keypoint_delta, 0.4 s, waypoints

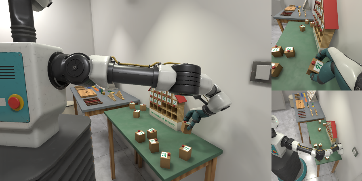R 275 389 751, -48 88 -2, 0 2 100, 40, tips 15 18 124, 23 74 126, 6 74 125, -10 40 59, -21 40 54. Base. Camera 506, 0 24 97, 100 2 0

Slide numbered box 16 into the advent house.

R423490576513489464515511432t501517497i499491499m500491498r500501499l500501498 B500500500
